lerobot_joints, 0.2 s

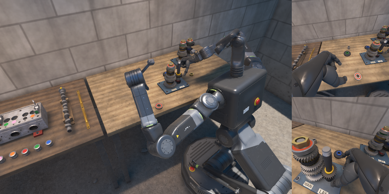R joints 120 37 -93 128 -121 71 -61, 479 -7 101, 8 50 -86, 99 -16 0, 59, tips 15 -4 125, 15 97 126, 6 43 74, -10 41 65, -21 39 59. L joints 127 99 -64 107 119 -93 30, 348 415 255, 0 -50 -87, -100 0 0, 26, tips 15 -18 125, 15 -75 125, 7 -43 74, -10 -40 66, -22 -39 59. Torso joints 134. Base. Camera -270 820 842, 62 -41 -67, -59 -80 -5
{"right_j1.pos": 119.7, "right_j2.pos": 36.9, "right_j3.pos": -92.8, "right_j4.pos": 128.4, "right_j5.pos": -120.6, "right_j6.pos": 71.4, "right_j7.pos": -60.8, "right_grip.pos": 61, "right_thumb_x.pos": 15.2, "right_thumb_y.pos": -3.5, "right_thumb_z.pos": 124.6, "right_index_x.pos": 14.8, "right_index_y.pos": 97.1, "right_index_z.pos": 125.8, "right_middle_x.pos": 6.5, "right_middle_y.pos": 43.2, "right_middle_z.pos": 73.7, "right_ring_x.pos": -9.7, "right_ring_y.pos": 40.5, "right_ring_z.pos": 65.5, "right_little_x.pos": -21.3, "right_little_y.pos": 39.3, "right_little_z.pos": 58.8, "left_j1.pos": 126.7, "left_j2.pos": 99.5, "left_j3.pos": -63.6, "left_j4.pos": 107.2, "left_j5.pos": 118.6, "left_j6.pos": -92.8, "left_j7.pos": 29.8, "left_grip.pos": 27, "left_thumb_x.pos": 15.2, "left_thumb_y.pos": -18.2, "left_thumb_z.pos": 124.6, "left_index_x.pos": 15.4, "left_index_y.pos": -75.0, "left_index_z.pos": 125.4, "left_middle_x.pos": 6.6, "left_middle_y.pos": -43.2, "left_middle_z.pos": 74.3, "left_ring_x.pos": -9.8, "left_ring_y.pos": -40.2, "left_ring_z.pos": 65.9, "left_little_x.pos": -21.6, "left_little_y.pos": -39.4, "left_little_z.pos": 59.3, "t1.pos": 134.2, "forward.pos": 0.0, "left.pos": 0.0, "turn_left.pos": 0.0}

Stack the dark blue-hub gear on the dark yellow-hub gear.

{"right_j1.pos": 115.4, "right_j2.pos": 39.6, "right_j3.pos": -94.4, "right_j4.pos": 119.2, "right_j5.pos": -120.6, "right_j6.pos": 61.4, "right_j7.pos": -74.2, "right_grip.pos": 61, "right_thumb_x.pos": 14.6, "right_thumb_y.pos": -3.5, "right_thumb_z.pos": 124.5, "right_index_x.pos": 14.8, "right_index_y.pos": 97.0, "right_index_z.pos": 125.8, "right_middle_x.pos": 6.5, "right_middle_y.pos": 43.5, "right_middle_z.pos": 72.9, "right_ring_x.pos": -9.7, "right_ring_y.pos": 40.6, "right_ring_z.pos": 65.7, "right_little_x.pos": -21.5, "right_little_y.pos": 39.3, "right_little_z.pos": 58.5, "left_j1.pos": 126.6, "left_j2.pos": 99.5, "left_j3.pos": -63.7, "left_j4.pos": 107.0, "left_j5.pos": 118.6, "left_j6.pos": -92.8, "left_j7.pos": 29.6, "left_grip.pos": 27, "left_thumb_x.pos": 15.4, "left_thumb_y.pos": -18.1, "left_thumb_z.pos": 124.6, "left_index_x.pos": 15.3, "left_index_y.pos": -74.5, "left_index_z.pos": 125.4, "left_middle_x.pos": 6.6, "left_middle_y.pos": -43.2, "left_middle_z.pos": 74.4, "left_ring_x.pos": -9.8, "left_ring_y.pos": -40.2, "left_ring_z.pos": 65.4, "left_little_x.pos": -21.3, "left_little_y.pos": -39.3, "left_little_z.pos": 58.8, "t1.pos": 134.1, "forward.pos": 0.0, "left.pos": 0.0, "turn_left.pos": 0.0}
